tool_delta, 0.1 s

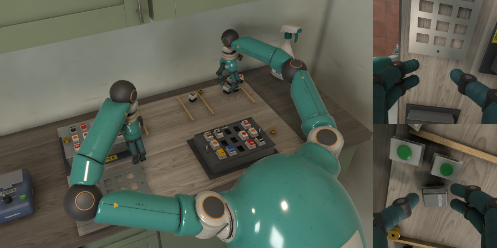R 158 919 1301, 0 100 0, 68 0 -73, 41, tips 0 -30 146, 12 28 147, -12 28 147. L -189 788 759, 0 100 0, -48 -1 88, 41, tips 0 29 146, 12 -28 147, -12 -29 146. Base. Camera 1880, -2 66 75, 100 3 0

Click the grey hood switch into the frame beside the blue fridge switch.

R500500500500500500499t500500499i500500500m500499500 L500500500500500500501t500500500i500500500m500500500 B500500500
